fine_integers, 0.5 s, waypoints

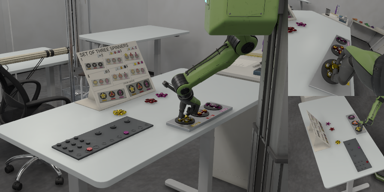R 132 -502 32, 16 -16 -97, -69 -72 0, 7, tips 18 31 107, 18 62 108, 7 44 67, -10 41 59. Camera 283 1114 668, 2 -95 -32, -100 -2 0
13240,-50219,3187,28182,-11330,3147,729,1755,3065,10688,1827,6155,10821,655,4431,6664,-966,4135,5939

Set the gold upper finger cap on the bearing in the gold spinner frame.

13223,-50150,2740,28258,-11375,3102,758,1756,2964,10687,1818,6255,10819,657,4440,6665,-965,4143,5941
